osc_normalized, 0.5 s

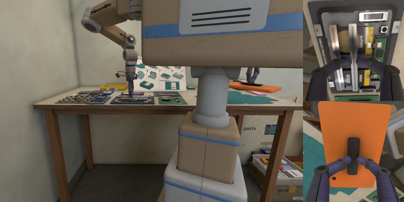R 332 -165 939, 0 0 -100, -87 50 0, 10, tips 0 -13 144, 0 14 145. L 224 448 827, 0 0 -100, 92 39 0, 7, tips 0 13 131, 0 -11 132. Base. Camera -551 -9 1029, 89 38 -25, 39 -92 1

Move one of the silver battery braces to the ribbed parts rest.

[0.002, 0.002, -0.001, 0.000, 0.000, 0.000, 1.00, 0.000, 0.000, 0.000, 0.000, 0.000, 0.000, 0.005, 0.001, 0.033, 0.000, 0.000, 0.000, 1.00, 0.000, 0.025, 0.020, 0.000, -0.033, 0.033, 0.000, 0.000, 0.000]
